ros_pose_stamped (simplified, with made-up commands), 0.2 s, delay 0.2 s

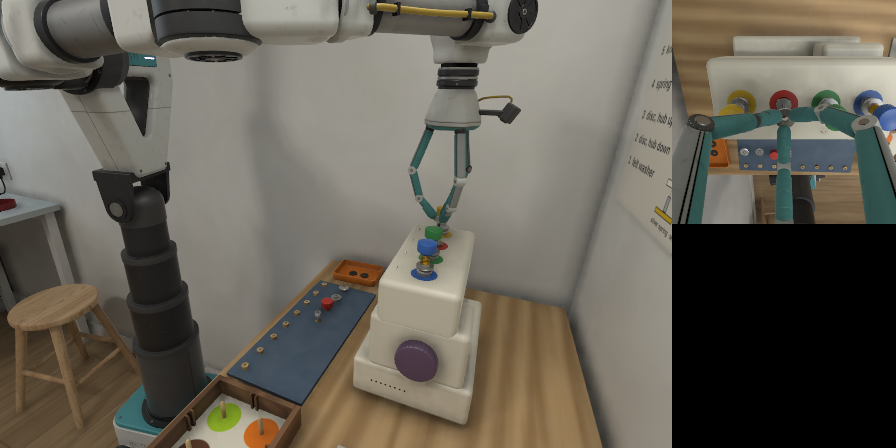R 667 -62 293, 0 0 -100, -66 -75 0, 9, tips 0 -9 199, 11 7 200, -10 6 199. Base. Camera 615 -671 500, -20 91 -36, 98 22 1
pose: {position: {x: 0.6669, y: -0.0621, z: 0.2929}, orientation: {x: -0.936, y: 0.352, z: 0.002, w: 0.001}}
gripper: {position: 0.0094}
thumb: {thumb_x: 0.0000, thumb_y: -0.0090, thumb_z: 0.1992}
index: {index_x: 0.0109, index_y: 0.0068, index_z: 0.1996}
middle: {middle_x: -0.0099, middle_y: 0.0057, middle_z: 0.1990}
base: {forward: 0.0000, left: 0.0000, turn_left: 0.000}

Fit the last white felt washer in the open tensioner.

pose: {position: {x: 0.6671, y: -0.0604, z: 0.2893}, orientation: {x: -0.936, y: 0.353, z: 0.001, w: 0.001}}
gripper: {position: 0.0000}
thumb: {thumb_x: 0.0000, thumb_y: 0.0047, thumb_z: 0.1943}
index: {index_x: -0.0066, index_y: -0.0038, index_z: 0.1920}
middle: {middle_x: 0.0060, middle_y: -0.0035, middle_z: 0.1920}
